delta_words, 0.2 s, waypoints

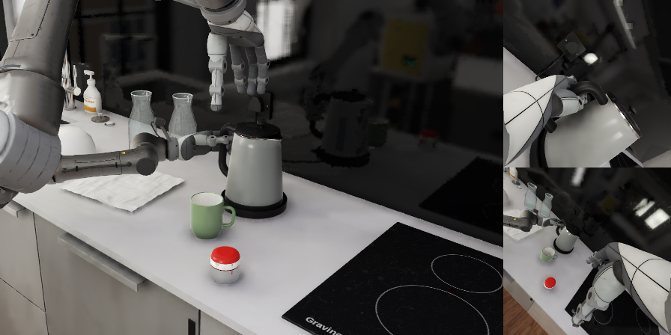R -24 228 852, 0 100 0, 42 0 91, 104, tips 9 -10 133, 25 112 135, 7 113 135, -11 113 131. L -29 508 1353, 90 0 -43, -43 0 -90, 0, tips 27 -89 113, 23 -97 115, 5 -72 108, -14 -80 112. Camera 661, 2 39 92, 100 -5 0

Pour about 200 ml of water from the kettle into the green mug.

R right 0 tipaway 0 L right 3 near 3 tipaway 0t501495496i501517492m500498502r500503499
